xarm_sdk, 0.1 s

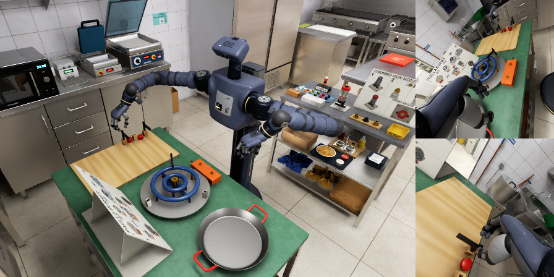R 576 -344 999, 0 0 -100, 100 -1 0, 26, tips 15 26 125, 24 67 125, 6 68 125, -10 40 66, -21 39 59. L 334 357 1099, 0 0 -100, -71 71 0, 36, tips 14 -21 124, 24 -72 125, 7 -72 125, -10 -40 65, -21 -39 59. Base. Camera 1073 871 1819, -56 -58 -59, -73 68 2
right.set_servo_cartesian([575.7, -343.9, 999.4, -179.9, 0.1, 89.6])
right.set_gripper_position(233)
right.move_thumb(14.5, 26.1, 124.5)
right.move_index(23.5, 67.0, 125.3)
right.move_middle(6.4, 67.8, 124.9)
right.move_ring(-9.8, 40.1, 66.0)
right.move_little(-21.3, 38.7, 59.1)
left.set_servo_cartesian([334.2, 357.4, 1099.3, 180.0, 0.0, -135.1])
left.set_gripper_position(317)
left.move_thumb(14.5, -21.2, 124.4)
left.move_index(24.0, -71.9, 125.3)
left.move_middle(6.5, -72.1, 125.1)
left.move_ring(-9.5, -40.3, 65.5)
left.move_little(-21.3, -39.3, 59.3)
base.move(0.0, 0.0, 0.0)

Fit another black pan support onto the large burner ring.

right.set_servo_cartesian([575.2, -343.7, 996.1, -180.2, -0.2, 89.6])
right.set_gripper_position(236)
right.move_thumb(14.6, 26.1, 124.6)
right.move_ring(-9.8, 40.2, 66.0)
right.move_little(-21.1, 38.7, 59.1)
left.set_servo_cartesian([334.0, 357.6, 1099.3, 180.0, 0.0, -135.1])
left.move_thumb(14.4, -21.3, 124.4)
left.move_index(24.1, -71.8, 125.3)
left.move_middle(6.6, -71.9, 125.2)
left.move_ring(-9.6, -40.4, 65.2)
left.move_little(-21.3, -39.5, 59.3)
